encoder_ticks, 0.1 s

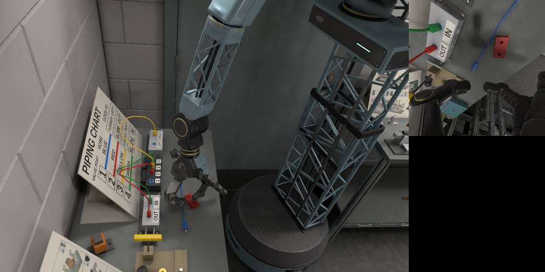R joints -12 75 -4 93 78 21 105, 710 192 106, 8 31 -95, -98 -16 -13, 24, tips 0 -24 158, 30 125 157, 0 23 160, -30 123 158. Torso joints 956. Camera 957 722 955, -34 -65 -68, -92 38 9
1907,2896,2008,3103,2938,2282,3244,24,0,-24,158,30,125,157,0,23,160,-30,123,158,956

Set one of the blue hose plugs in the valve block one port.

1954,2917,2033,3092,2978,2328,3315,24,0,-25,158,30,125,157,0,23,160,-30,126,157,956
